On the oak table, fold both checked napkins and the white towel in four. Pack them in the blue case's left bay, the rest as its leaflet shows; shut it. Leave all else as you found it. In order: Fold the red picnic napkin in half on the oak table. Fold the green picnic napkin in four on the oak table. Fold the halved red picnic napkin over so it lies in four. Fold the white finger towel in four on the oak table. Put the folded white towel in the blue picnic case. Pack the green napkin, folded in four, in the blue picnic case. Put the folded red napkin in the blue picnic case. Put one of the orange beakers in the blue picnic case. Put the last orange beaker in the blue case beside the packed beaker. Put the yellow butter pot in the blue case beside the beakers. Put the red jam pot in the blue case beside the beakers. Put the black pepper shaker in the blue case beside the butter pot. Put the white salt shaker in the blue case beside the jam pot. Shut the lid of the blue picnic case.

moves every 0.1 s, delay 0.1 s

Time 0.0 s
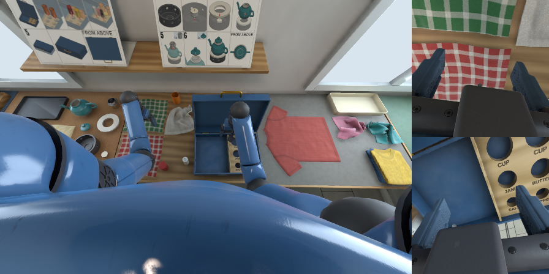C565 R538684338500600500599500485094e555648263 L414698365500600500599500485094e441644290 E509565

hold
E506490
E521466
E541432
E559401
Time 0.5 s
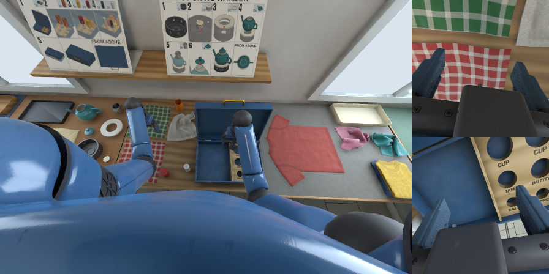C558 R546685333500600500597500478094e557650257 L424700370500600500597500478094e445646293 E513558

E571381
E573378
E564392
E547421
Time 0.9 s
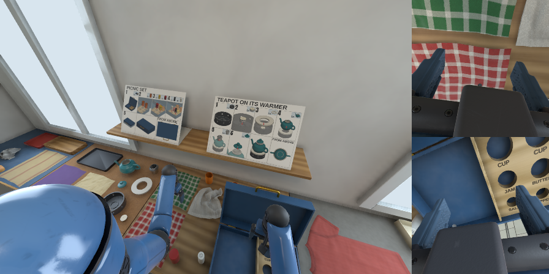C529 R574695311500600500586500450094e562660236 L468710382500600500586500450094e466656302 E530529

hold
hold
hold
hold
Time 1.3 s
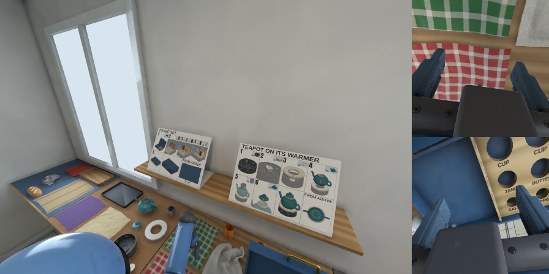C520 R581699304500600500582500442094e562664230 L483714384500600500581500442094e473659305 E536520

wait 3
E494507
E476529
E449561
E423593
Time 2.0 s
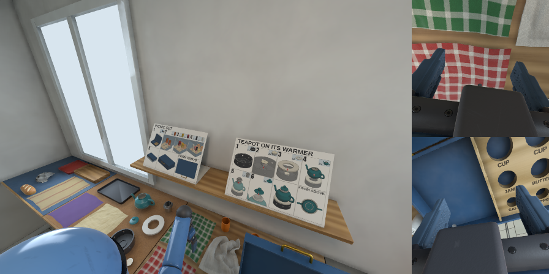C526 R574696310500600500586500449094e561661235 L469711382500600500586500449094e466657302 E531526

E405615
E401620
E411607
E436578
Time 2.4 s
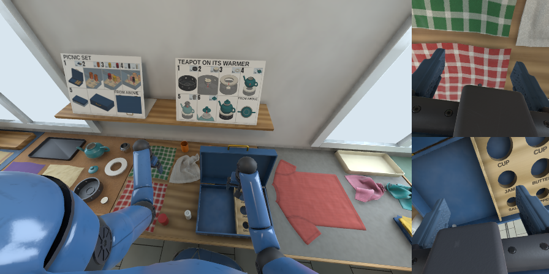C557 R531686338500600500600500492094e553651264 L406701357500600500600500492094e438646283 E505557

hold
hold
hold
hold
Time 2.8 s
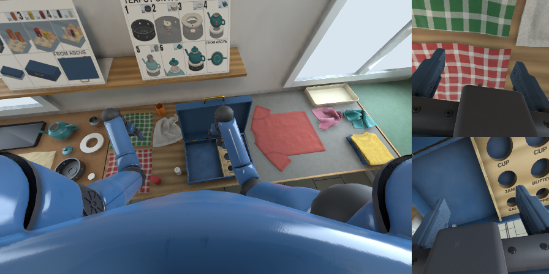C563 R523684341500600500600500500094e550649270 L396699350500600500600500500094e434645279 E500563

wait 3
B500501500
B499505501
B498511502
B497517503
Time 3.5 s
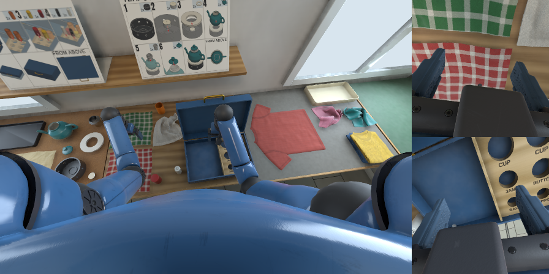C563 R522684341500600500600500500094e549649270 L395699350500600500600500500094e432645279 E500563

B496523504
B495528506
B494533507
B494537507
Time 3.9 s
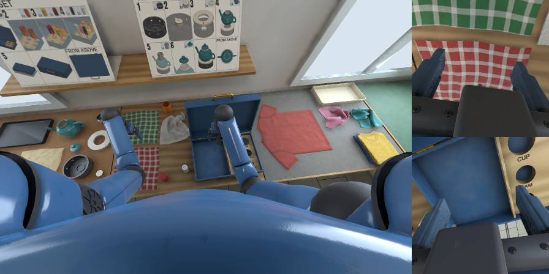C563 R523684341500600500600500500094e550649270 L396699350500600500600500500094e434645279 E500563

B493542507
B492545508
B491547509
B491549510
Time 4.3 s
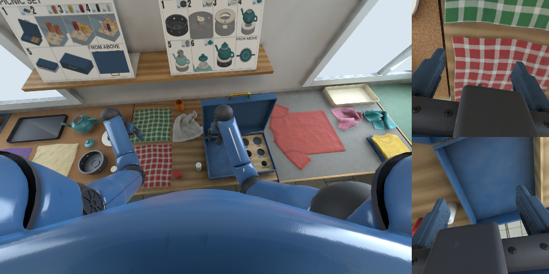C563 R523684341500600500600500500094e553649270 L396699350500600500600500500094e437645280 E500563

B491551510
B491553510
B491553510
L500500500 B491552509
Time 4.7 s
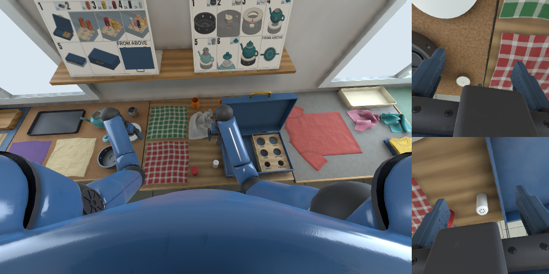C563 R523684341500600500600500500094e550649270 L396699350500600500600500500094e434645279 E500563

B491550509
B491548509
B492546509
B493543508
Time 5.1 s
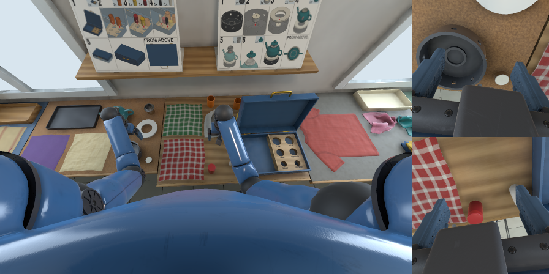C563 R523684341500600500600500500094e550649270 L396699350500600500600500500094e434645279 E500563

B493539508
B494535507
B495530506
B496525504
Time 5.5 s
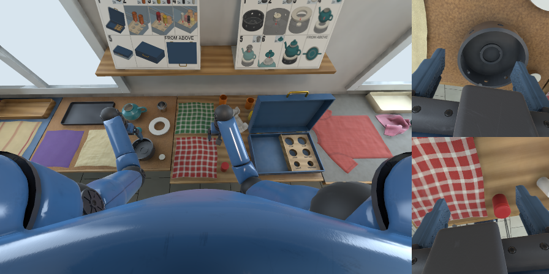C563 R523684341500600500600500500094e551649270 L397699350500600500600500500094e435645279 E500563

B496519503
B498513503
B499507502
hold
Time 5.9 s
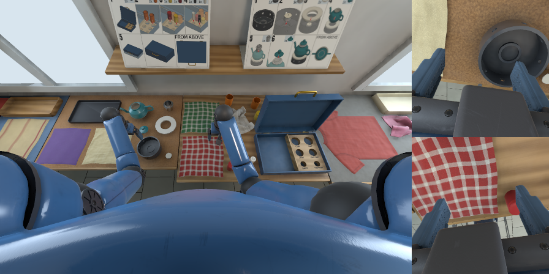C563 R523684341500600500600500500094e551649270 L396699350500600500600500500094e435645280 E500563

hold
hold
hold
hold
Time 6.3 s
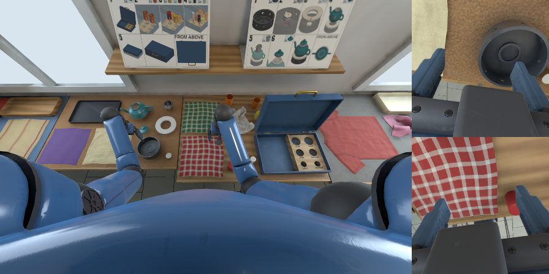C563 R522684341500600500600500500094e549649270 L396699350500600500600500500094e433645279 E500563

hold
R500500501500497500500 L505496501500503500500
R501500503500493500494 L511490502500507500494
R502499505500489500500 L518485503500512500500
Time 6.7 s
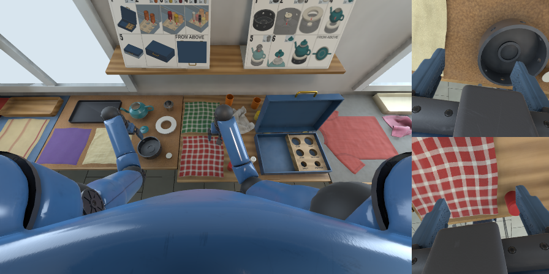C563 R523684342500600500600500505094e550649270 L399697350500600500600500495094e435645279 E500563

R503499506500486500490 L523481504500515500490
R503500506500484500500 L524481504500515500500
R502500506500484500493 L524483503500515500496
R501499506500484500500 L524487503500516500500
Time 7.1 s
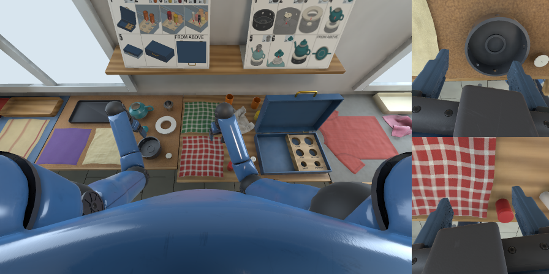C563 R524684345500600500596500528080e550648272 L408689352500600500596500473080e438646279 E500563

R501499506500484500495 L525490503500516499495
R502499506500485500500 L525493503500516499500
R502500506501485500495 L525496503500516500495
R502500505501484500500 L525497503500516500500
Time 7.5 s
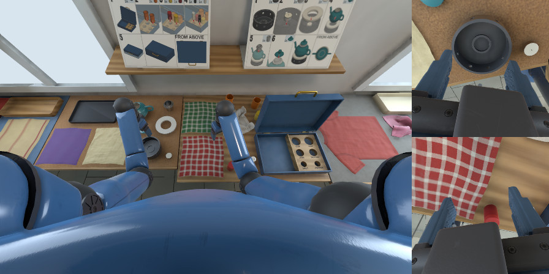C563 R524684348500600500585500552070e549648274 L421686353500600500585500447070e442646278 E500563

R502500505500484500495 L525498502500515500495
R502500505500484500500 L525498502500515500500
R501499506500485500495 L525498503500516500495
R501499506500485500500 L526498503500516499500
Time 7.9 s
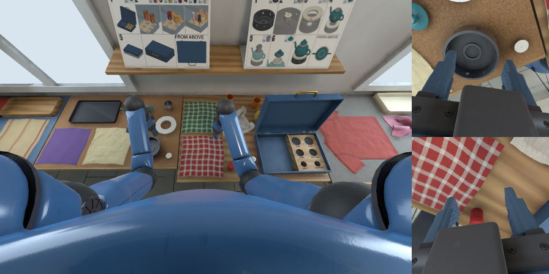C563 R525684350500600500570500571060e549647276 L432685355500600500570500428060e445647278 E500563

R501500506500484500495 L526498502500516499495
R501500505500484500500 L526499502500516500500
R501499505500484500495 L526499503500515500495
R502499505500484500500 L526498503500515500500
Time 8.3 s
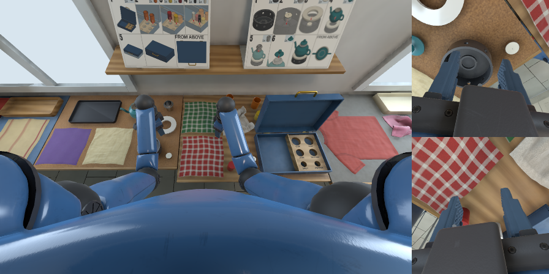C563 R526684352500600500551500586050e549646279 L443685356500600500551500414050e448647279 E500563

R502500505500485500494 L526498502500516500495
R501500505500485500500 L526499502500516500500
R501500505500484500495 L526499502500515499495
R501500505500484500500 L526499502500515499500
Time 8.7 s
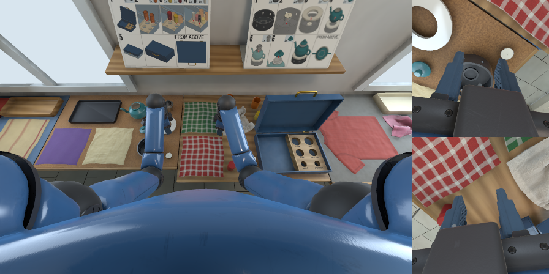C563 R526684355500600500529500596039e549645281 L455684357500600500529500404040e452646279 E500563

R501500505500485500495 L526499501500516500495
R501499505501485500500 L527499501500516500500
R501499505501485500500 L526499502500515500497
R501499504500487500500 L521499502500512500500
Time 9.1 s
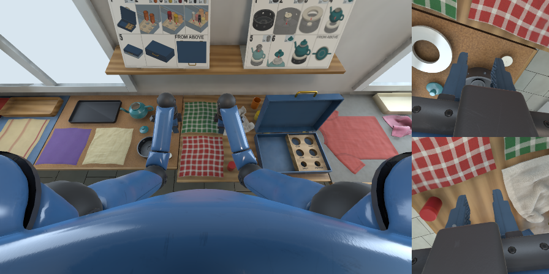C563 R527684357500600500506500600034e548645282 L466684357500600500506500400032e455646281 E500563

R500500502500491500500 L515500501500509500500
R500500501500496499500 L508500500500505499500
R500500500500499499497
hold
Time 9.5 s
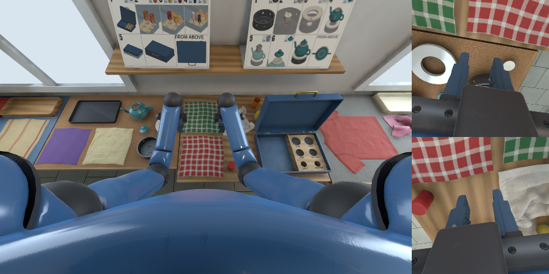C563 R527684358501600500500500600034e548644283 L469684358500600500500500400032e456645281 E500563

hold
hold
hold
hold
hold
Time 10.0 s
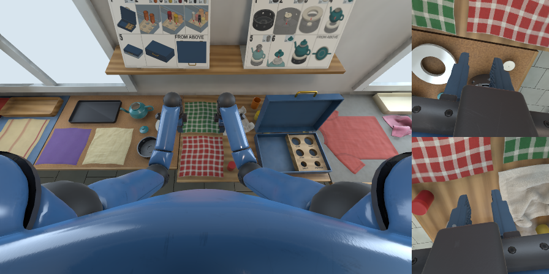C563 R527684358501600500500500600031e548644283 L469684358500600500500500400032e456645281 E500563

hold
R500503499e500504500 L500504499e500504500
R500510499e500511500 L500510499e500511500
R500517500e500518500 L500517500e500518500
R500523501e500521500 L500522500e500521500
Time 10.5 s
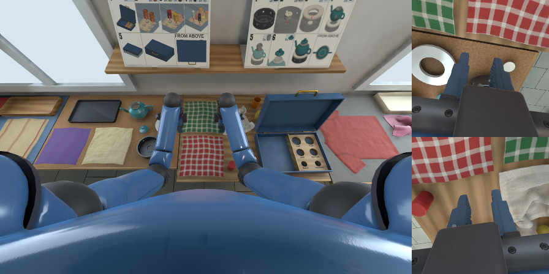C563 R527684357501600500500500600031e548646283 L469684358500600500500500400032e456647281 E500563

R500527501e501522499 L500527500e500522499
R500524500e500521499 L500525500e500521499
R500520499e500520500 L500520500e500520500
R500518499e500520500 L500518500e500520500
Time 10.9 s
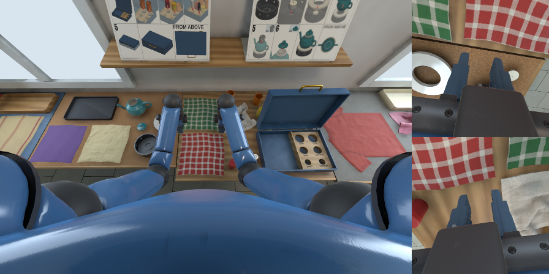C563 R527686357501600500500500600031e548644282 L469686357500600500500500400032e456646281 E500563

R500520499e500521500 L500520500e500520500
R500520500e500521500 L500520500e500521500
R500521500e500521500 L500520500e500521500
R500520500e500521500 L500520500e500521500
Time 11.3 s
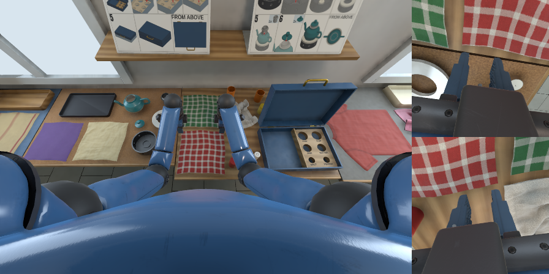C563 R527685358501600500500500600031e548646283 L469686358500600500500500400032e456647281 E500563

R500519500e500521500 L500519500e500521500
R500516500e500520501 L500516499e500520501
R500510500e500515501 L500509500e500515501
L500503500
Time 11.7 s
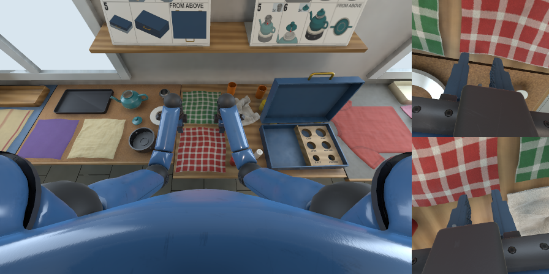C563 R527685357501600500500500600031e548645283 L469684357500600500500500400032e456646281 E500563

hold
hold
hold
hold
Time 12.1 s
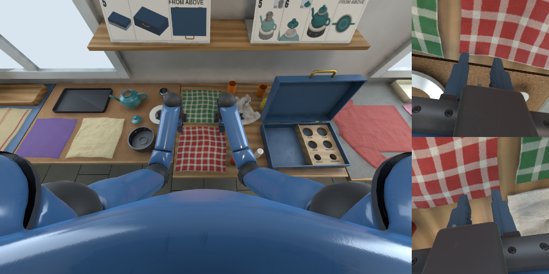C563 R527684358501600500500500600031e548644283 L469684358500600500500500400032e456645281 E500563

R500504500 L501504500
R501508501 L501508501
R501512502 L501512503
R501515502500500501500 L502515504
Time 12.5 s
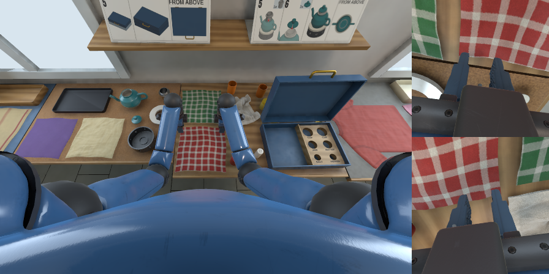C563 R527686358501600500500500600031e548644283 L469686358500600500500500400032e456645281 E500563

R502516503 L502516504500500501500
R502516503 L502515504
R501512502 L501512503
R501508501 L501509502
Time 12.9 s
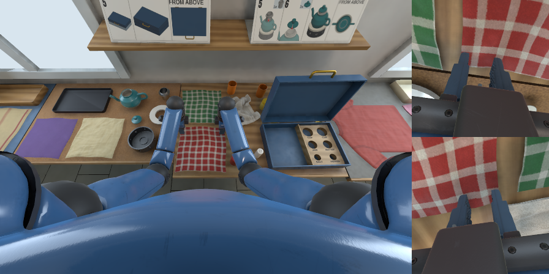C563 R528693359500600500500500600031e549645283 L470693360500600500500500400032e457645282 E500563

R501505500 L500505501
L500501500
hold
hold
